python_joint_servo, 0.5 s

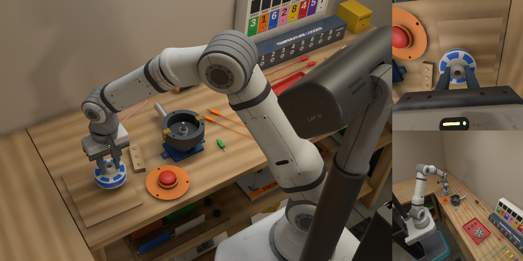R joints -36 30 102 0 48 36, 492 318 928, 0 1 -100, 1 100 1, 31. Torso joints 469. Base. Camera -334 593 1920, 59 -39 -71, -53 -84 2
arm.servo_j([-0.633, 0.520, 1.773, 0.006, 0.839, 0.635])
arm.gripper.move(0.031)
torso.move(0.469)
base.move(0.000, 0.000, 0.000)

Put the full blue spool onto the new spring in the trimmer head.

arm.servo_j([-0.461, 0.324, 1.859, 0.000, 0.953, 0.474])
arm.gripper.move(0.000)
